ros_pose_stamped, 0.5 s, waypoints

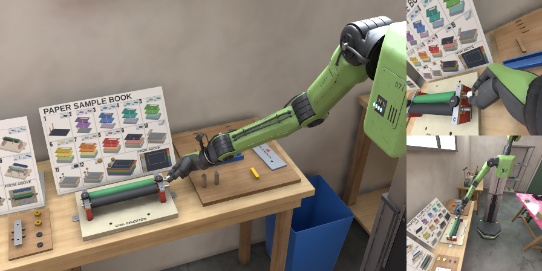R 488 -487 65, 85 19 -50, -6 -90 -44, 3, tips 16 34 124, 18 60 126, 7 45 63, -10 43 56. Base. Camera 726 631 1052, -25 -77 -58, -95 31 -1
pose: {position: {x: 0.4878, y: -0.4867, z: 0.0654}, orientation: {x: -0.855, y: 0.133, z: -0.466, w: 0.185}}
gripper: {position: 0.0032}
thumb: {thumb_x: 0.0158, thumb_y: 0.0342, thumb_z: 0.1238}
index: {index_x: 0.0178, index_y: 0.0599, index_z: 0.1261}
middle: {middle_x: 0.0067, middle_y: 0.0449, middle_z: 0.0628}
ring: {ring_x: -0.0101, ring_y: 0.0435, ring_z: 0.0555}
base: {forward: 0.0000, left: 0.0000, turn_left: 0.000}

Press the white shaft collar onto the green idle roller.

pose: {position: {x: 0.5013, y: -0.4857, z: 0.0635}, orientation: {x: -0.838, y: 0.163, z: -0.482, w: 0.198}}
gripper: {position: 0.0000}
thumb: {thumb_x: 0.0192, thumb_y: 0.0532, thumb_z: 0.1167}
index: {index_x: 0.0187, index_y: 0.0395, index_z: 0.1172}
middle: {middle_x: 0.0066, middle_y: 0.0450, middle_z: 0.0628}
ring: {ring_x: -0.0101, ring_y: 0.0438, ring_z: 0.0557}
